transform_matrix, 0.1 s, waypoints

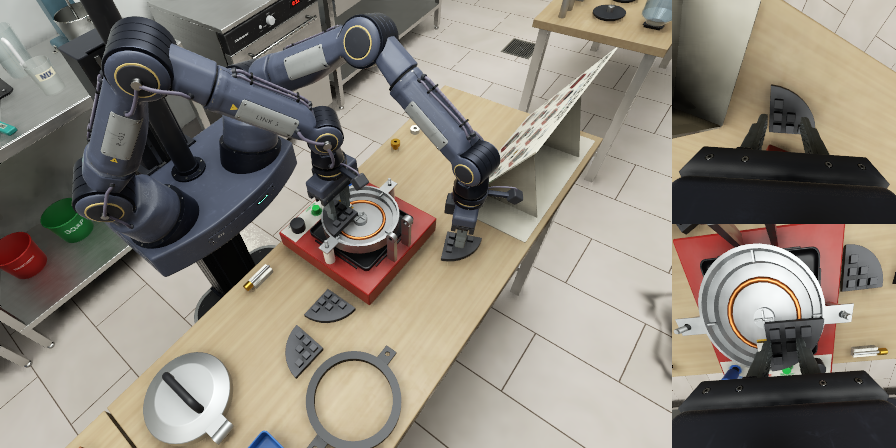R 388 119 973, 1 1 -100, -3 -100 -1, 35. L 619 275 884, 0 0 -100, 35 -93 0, 46. Base. Camera 848 -300 1692, -47 41 -78, 76 64 -12
right matrix: 1.000 -0.026 0.009 0.388 -0.026 -1.000 0.012 0.119 0.009 -0.012 -1.000 0.973; gripper: 0.035
left matrix: 0.935 0.355 -0.005 0.619 0.355 -0.935 0.000 0.275 -0.004 -0.002 -1.000 0.884; gripper: 0.046
base: 0.000 0.000 0.000

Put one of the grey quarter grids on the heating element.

right matrix: 1.000 -0.025 0.003 0.388 -0.025 -1.000 0.014 0.119 0.003 -0.014 -1.000 0.966; gripper: 0.000
left matrix: 0.931 0.366 -0.002 0.619 0.366 -0.931 -0.005 0.275 -0.003 0.004 -1.000 0.884
base: 0.001 0.000 0.000
